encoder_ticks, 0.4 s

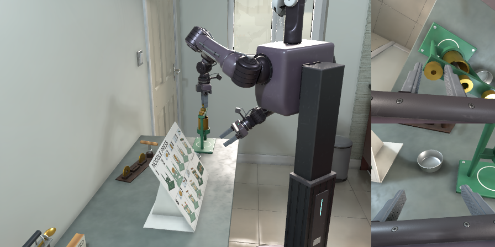R joints 68 25 -126 113 15 -34 -113, 340 124 103, 37 73 -57, 89 -45 0, 93. L joints 113 10 -130 76 -60 30 -131, 570 84 226, 0 0 -100, -95 30 0, 36. Torso joints 852. Base. Camera -939 1109 809, 80 -48 -36, -52 -85 -3
2819,2330,610,3339,2224,1659,762,93,3330,2158,571,2912,1365,2388,557,36,852,0,0,2048

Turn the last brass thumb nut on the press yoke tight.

2819,2330,610,3339,2224,1659,762,93,3262,2193,691,2879,1252,2307,1074,36,852,0,0,2048
